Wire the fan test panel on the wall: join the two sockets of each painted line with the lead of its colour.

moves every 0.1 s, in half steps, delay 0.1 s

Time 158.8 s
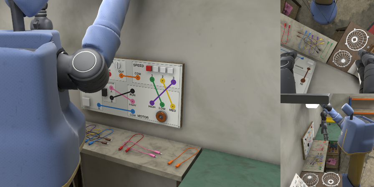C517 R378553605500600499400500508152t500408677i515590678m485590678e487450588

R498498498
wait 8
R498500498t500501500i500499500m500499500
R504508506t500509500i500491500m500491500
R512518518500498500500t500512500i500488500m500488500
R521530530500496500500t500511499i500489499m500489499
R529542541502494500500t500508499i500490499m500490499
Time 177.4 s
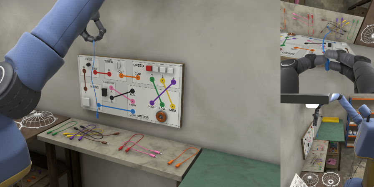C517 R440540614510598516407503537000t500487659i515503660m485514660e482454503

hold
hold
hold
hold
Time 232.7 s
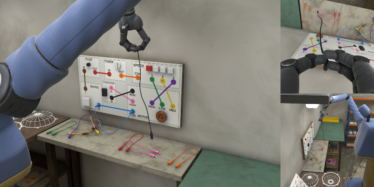C517 R497548575516594531407503538000t500487661i515500658m485511661e513462445

R578524507486500506500e513518526
R564520509488500504500
R552518509492500502500
R534528511494502502500
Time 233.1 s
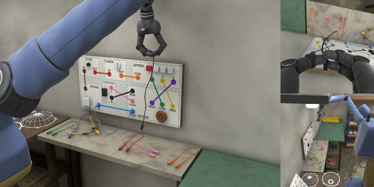C517 R515554577511597521407502537000t500487661i515500658m485511661e517466451

R516542510496502500500t500524482i500486491m500480488
R496560518498500498500t500521485i500488493m500483490e511524530
R480578524500500500500t500518487i500491494m500485491e515530536
R463594531502500502500t500516489i500492496m500487493e523542540
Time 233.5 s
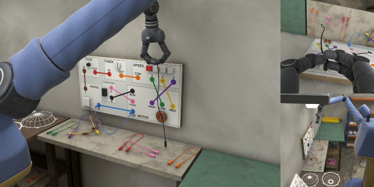C517 R517566580510598518407503537000t500487661i515500658m485511661e518469456

R451604535504500506500t500518487i500491494m500485491e529552541
R431600537510502516500t500520485i500489493m500483490e535564529
R411584536513504526500t500522483i500487491m500481488e542572513
R397568534517504534500t500525481i500485490m500479487e548582499
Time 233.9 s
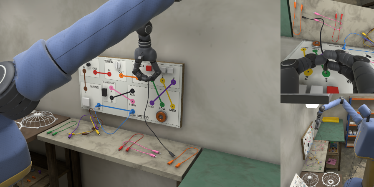C517 R502590590499597523408490539000t500487661i515500658m485511661e525483465

R387558534521502538500t500526479i500483489m500478486e550588491
R385556536521502540500i500483488e548592491
R385556536521502540500e546600493
R383556536523502540500e544606495
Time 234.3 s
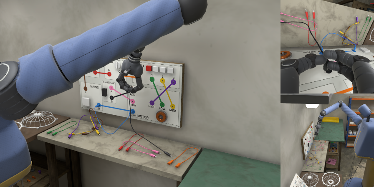C517 R480602597477591534415464538000t500487661i515500658m485511661e532495466

R385556536523504540500e540608499
R387556538523502540500e534612507
R395556544523502538500e528612515
R429552555519502530500e515598528
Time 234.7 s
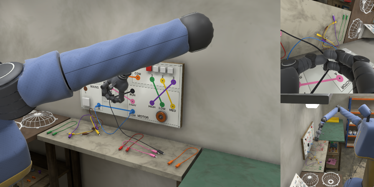C517 R454615606454575548430436532000t500487661i515500658m485511661e539516469

R465542561516502522500e505576534
R491528554510500514500
R505514540506500506500
R508502522t500525480i500484489
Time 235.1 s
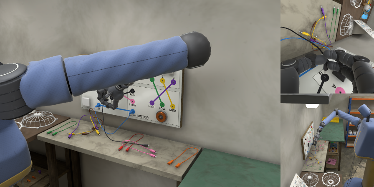C517 R448624618445564553440425527000t500487661i515500658m485511661e540531477

Rt500522483i500487491m500481488
Rt500519485i500489493m500484490
Rt500516488i500492495m500486492
R498498500t500514490i500493496m500488493
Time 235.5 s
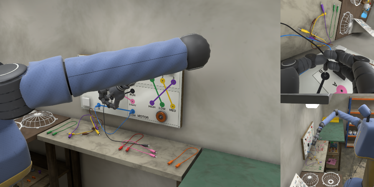C517 R449624620444563554440424527000t500487661i515500658m485511661e540533478

hold
R498498500
R500498502
hold
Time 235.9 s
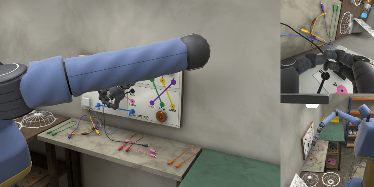C517 R449624620444563554440424526000t500487661i515500658m485511661e540533479

hold
hold
R498498508
R500500518500502500500
R500500524498502502500
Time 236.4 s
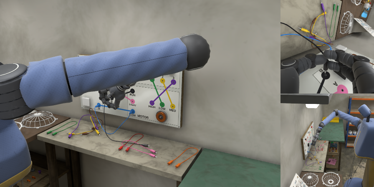C517 R449624621445563554440424526000t500487661i515500658m485511661e540533479

R498500524498502502500
R498502520
R498502514
R498502512
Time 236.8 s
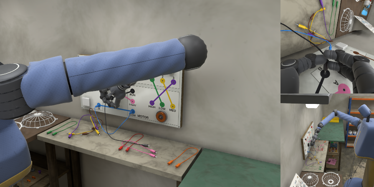C517 R450625626444563554441424528000t500487661i515500658m485511661e538534483

R498502510e496500512
R498500510
R500498508t500516489i500493496m500487493
Rt500518487i500491494m500485491
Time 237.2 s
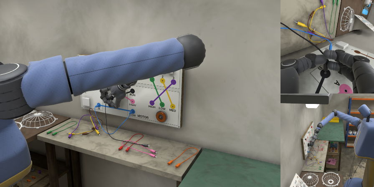C517 R450626628445563554441424528000t500487661i515500658m485511661e537534486

Rt500520485i500489493m500483490
Rt500523483i500487492m500481489
Rt500525481i500485490m500479487
Rt500527479i500484489m500478486
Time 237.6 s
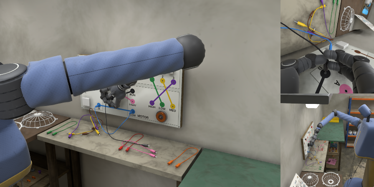C517 R450626629445563555441424528000t500487661i515500658m485511661e537534486

hold
hold
hold
R502492500
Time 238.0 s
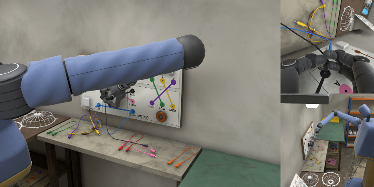C517 R450626629445563555441424528000t500487661i515500658m485511661e537534486

R506488496
R510488498
R510490502t500526478i500483488m500477485
R510492508
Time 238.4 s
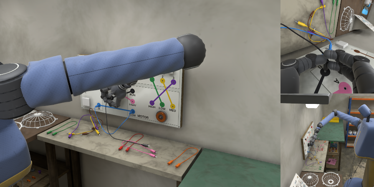C517 R451625628444563554441424528000t500488661i515501659m485511662e538534485

R510494512
R512494516
R512496518
R510496514
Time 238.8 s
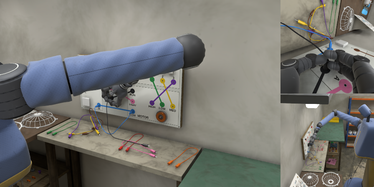C517 R452624630444563554441424528000t500488661i515501659m485511662e537534486

hold
hold
hold
R502496504t500524481i500486490m500479486
R498498500t500511490i500499496m500491492
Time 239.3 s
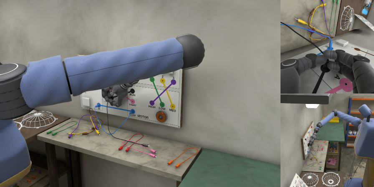C517 R452624630444563554441424528000t500488661i515501659m485512662e537534486

R498498498t500496498i500514501m500504497
R498496498t500490498i500520502m500509499
Rt500489499i500521503m500509500
R496494496i500511502
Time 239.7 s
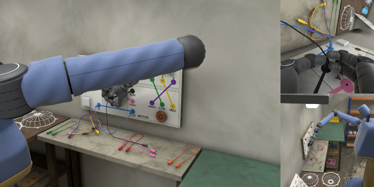C517 R453625630444563555441424528006t500484659i515511659m485515659e538534486

R496488482t500498500i500503501m500502500
R497482464i500499500e509490470
R487480446e511488460
R475484434e513494454
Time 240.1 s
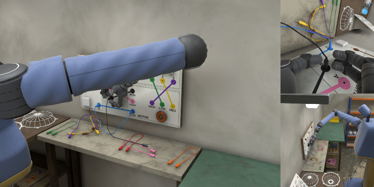C517 R452622625445563555441424528021t500477659i515521660m485521660e539532479

R483494434496508496500
R503506442490518490500
R529518453482530486500
R553526459476542484500e494464492
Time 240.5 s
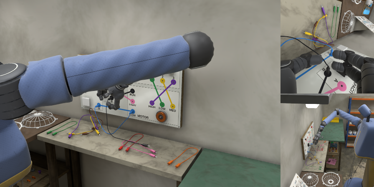C517 R452623611454568557441428538021t500478659i515521660m485521660e541529471

R571536455466552481500e488452510
R583542450458562479500e477446538
R591546448454568483500e471448555
R597548450452570489500e469456563
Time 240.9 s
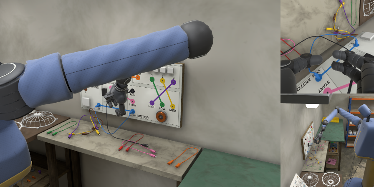C517 R469632600486586549457450576021t500478659i515521660m485521660e537518476

R597548448450570495500e471472565
R595546450452568501500e475490560
R585542458458560505500e483506548
R571534463464550507500e491516536
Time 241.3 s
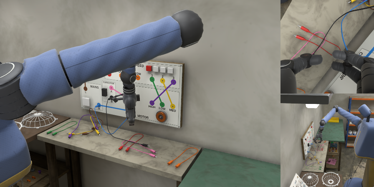C517 R489642590503598522497478598021t500478659i515521660m485521660e534515484

R553524471474538508500e496518526
R534516481482526506500
R516508490490514502500
hold
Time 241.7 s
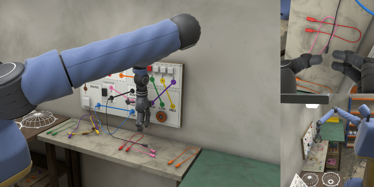C517 R502649583500600501527499596021t500478659i515521660m485521660e533518489

hold
hold
R496510500
R494526500
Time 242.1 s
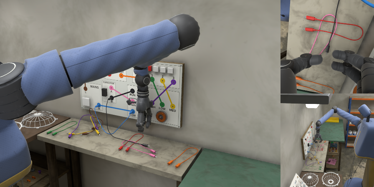C517 R502649583500600500529500596021t500478659i515521660m485521660e533519490

R492546502502502500500
R490558504e502538518
R490566502500502500500e500538522
R492566502e500540520
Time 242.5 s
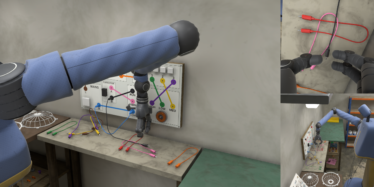C517 R501659584500600500530500596021t500478659i515521660m485521660e533524492

R494554502
R496538500
R496526498502500500500
R496520498
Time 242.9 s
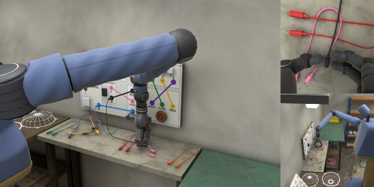C517 R500672584500600499530500595021t500478659i515521660m485521660e532531496

R498508500
hold
hold
R498492500
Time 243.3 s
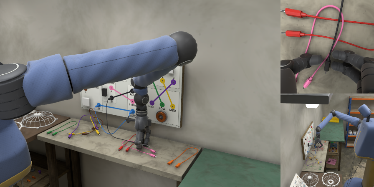C517 R500674584500600500530500595020t500478658i515520660m485521660e533533496

R498484500
R498484502
R500490508
R504494512
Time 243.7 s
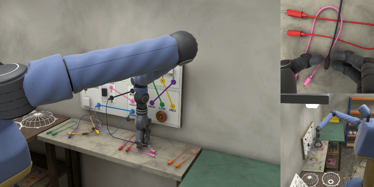C517 R501672584500600500530500595020t500478659i515521660m485521660e533532496

R504496514
R504498514e494500514
R502498512
R498502506
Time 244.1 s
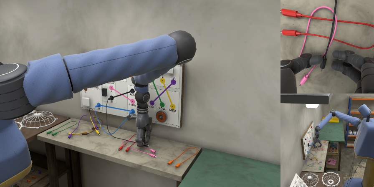C517 R502672588500600500530500595020t500478659i515521660m485521660e531531499

R496506498
R498508496
R498508498
R498506498
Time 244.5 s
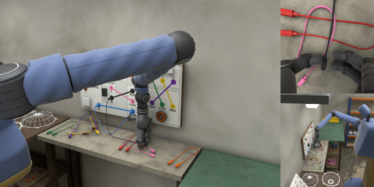C517 R502674588500600500530500595020t500478658i515521660m485521660e531532499

hold
hold
R498504500t500499502
R496500498
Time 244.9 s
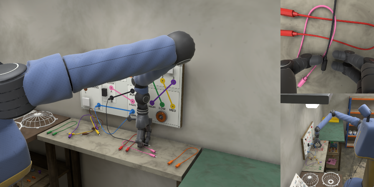C517 R502674588500600500530500595020t500478657i515521660m485521660e531533499

R494490494t500499503
R496484490t500499503
R504480490
R514484492t500500499
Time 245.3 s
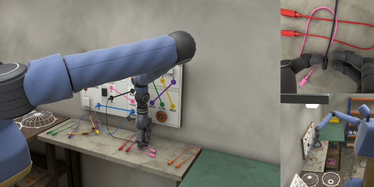C517 R501673587500600500530500595021t500477660i515521660m485521660e532532498

R522492494
R522500498
R514504502
R506508504e504526500
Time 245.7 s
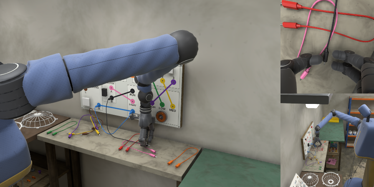C517 R506671586500600500530500595020t500478659i515521660m485521660e533531495

R500510502e506534498
R492508500e504528500
R480502504
R472500509
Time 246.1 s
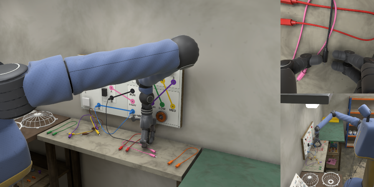C517 R507674586500600500530500595020t500478658i515521660m485521660e534536495

R470500509
R476502506
R488504502t500500501
R494504500
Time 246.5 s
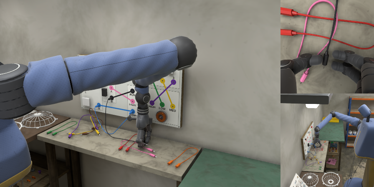C517 R502674588500600500530500595020t500478658i515521660m485521660e533537498

hold
hold
R494492498t500499502
R488482498
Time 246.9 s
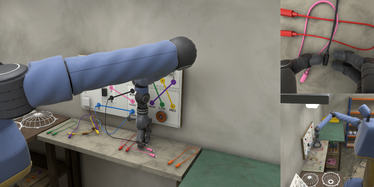C517 R501674588500600500530500595019t500479658i515521660m485521660e533537498

R480484502
R478492508
R484502508t500500499
R492510504e496504510
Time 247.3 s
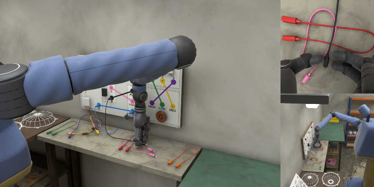C517 R498672589500600500530500595020t500478659i515521660m485521660e532536499

R498510500e498506506
R498506500
R498504498
hold
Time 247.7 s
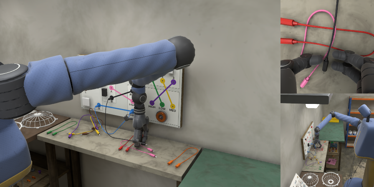C517 R498674589500600500530500595020t500478658i515520660m485521660e532537500

hold
R496494496t500500501
R494486492
R498480492
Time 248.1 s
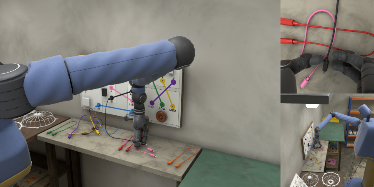C517 R498674589500600500530500595020t500478658i515521660m485521660e532537500

R504480494
R512488496
R516496500
R514500506
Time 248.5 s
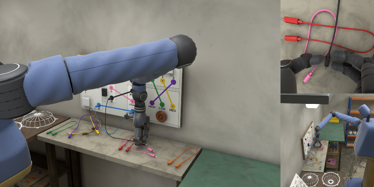C517 R499671588500600500530500595020t500478659i515521660m485521660e533535497

R508502510
R500506506
R496510500
R496512498
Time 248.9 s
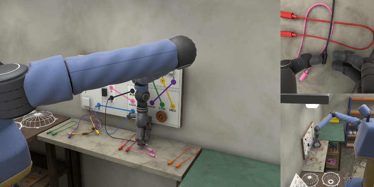C517 R501672590500600500530500595020t500478659i515521660m485521660e532536498

R498510498e498506506
R498508500
hold
hold
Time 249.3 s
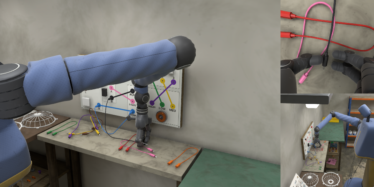C517 R501674589500600500530500595020t500478657i515521660m485521660e532537499

Rt500498502i500496500m500496500
Ri500495500m500495500
Ri500495500m500495500
Rt500499502i500495500m500495500
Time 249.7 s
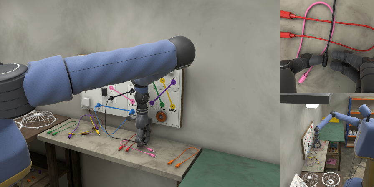C517 R501674589500600500530500595017t500478657i515517660m485517660e532537499

Ri500495500m500495500
Ri500495500m500495500
Ri500495500m500495500
Ri500495500m500495500
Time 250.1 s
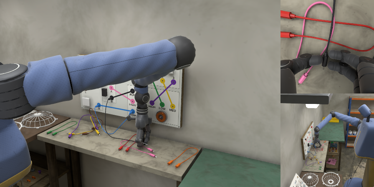C517 R501674589500600500530500595011t500478657i515511660m485512660e532537499

Rt500499502i500495500m500495500
Ri500495500m500495500
Rt500505500i500497498m500497498
Rt500515494i500490493m500490493
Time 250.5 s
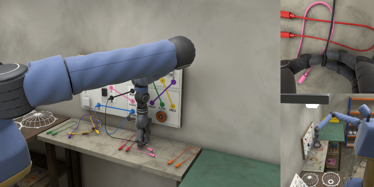C517 R501674590500600500530500595007t500477657i515507660m485507661e532537499

Rt500524488i500483488m500483488
R498504500t500525486i500481487m500481487
R498500500t500524487i500481488
R494488494m500480488
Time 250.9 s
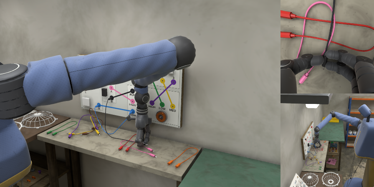C517 R501674589500600500530500595003t500481657i515506659m485507659e532537499

R490472486t500524486
R484452476t500524485i500479486m500478486
R483438472
R482442476e504470478
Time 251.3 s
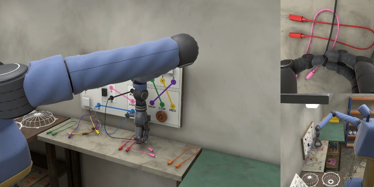C517 R499667585500600500530500595002t500482658i515506660m485507660e534534495

R488458480e502474484
R492478492t500525484i500479486e500490496
hold
R498498500
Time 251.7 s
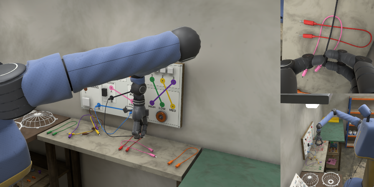C517 R497660582500600501530499595002t500482658i515506661m485507661e534528491

Rt500526483i500478485m500477485
hold
hold
R496496500
R496496500
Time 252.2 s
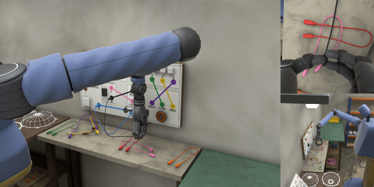C517 R497660582500600500530500595001t500482659i515506662m485507661e534528491

R496496498
hold
hold
hold
R490482504500490498500
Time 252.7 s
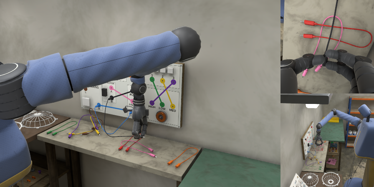C517 R497660582500600500530500595001t500482659i515506662m485507661e534528491

R482464506498476496500
R472444509498462494500
R466428513498450492500e478448522
R458408517498434490500e470430523
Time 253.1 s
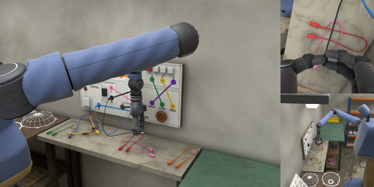C517 R494653583502600500513500599001t500482659i515506662m485507661e532523493

R450396519500424488500e466422519
R448388519502418488500e466418507
R448384521502416488500e468418497
R452386523504418488500e474428488
